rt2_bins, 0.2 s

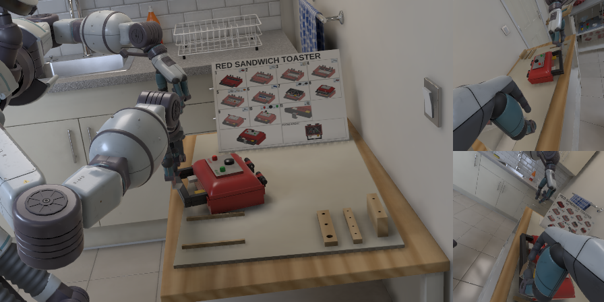R 499 -44 123, 1 3 -100, 11 99 4, 13, tips 25 34 134, 26 79 136, 9 56 78. L 471 381 179, 0 0 -100, -75 67 0, 9, tips 22 -37 153, 23 -79 155, 8 -54 93. Base. Camera 729 -1576 754, -5 93 -35, 99 1 -11

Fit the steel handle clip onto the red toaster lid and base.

0 119 143 125 128 128 157 255 128 128 128 128 128 128 128 128 128 128 128 128 128 128 128 234 128 128 128 128 128 128 128 128 128 128 128 128
